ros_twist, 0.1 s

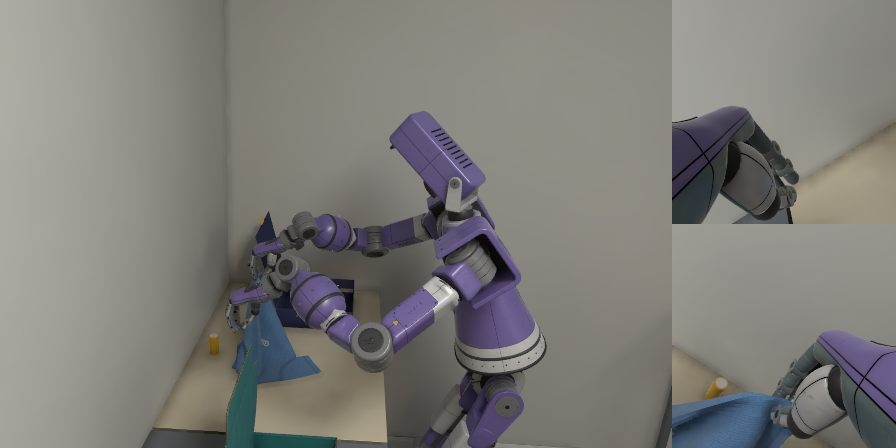R 631 -141 245, 19 1 -98, 98 5 19, 0, tips 16 41 123, 21 57 125, 4 56 125, -12 51 122. L 614 176 246, 19 1 -98, -98 -5 -19, 0, tips 13 -37 123, 22 -53 126, 4 -51 125, -12 -51 122. Base. Camera 263 1524 1008, 7 -94 -32, -99 -9 4

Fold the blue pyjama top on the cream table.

right_twist: {linear: {x: 0.000, y: 0.000, z: 0.000}, angular: {x: 0.00, y: 0.00, z: 0.00}}
right_gripper: {position: 0.000}
right_thumb: {thumb_x: 0.000, thumb_y: 0.000, thumb_z: 0.000}
right_index: {index_x: 0.000, index_y: 0.000, index_z: 0.000}
right_middle: {middle_x: 0.000, middle_y: 0.000, middle_z: 0.000}
right_ring: {ring_x: 0.000, ring_y: 0.000, ring_z: 0.000}
left_twist: {linear: {x: -0.006, y: -0.016, z: -0.031}, angular: {x: 0.00, y: 0.04, z: 0.00}}
left_gripper: {position: 0.007}
left_thumb: {thumb_x: 0.005, thumb_y: 0.015, thumb_z: 0.006}
left_index: {index_x: 0.000, index_y: -0.015, index_z: 0.002}
left_middle: {middle_x: 0.000, middle_y: -0.011, middle_z: 0.000}
left_ring: {ring_x: 0.000, ring_y: -0.011, ring_z: 0.000}
cmd_vel: {linear: {x: 0.000, y: 0.000}, angular: {z: 0.00}}
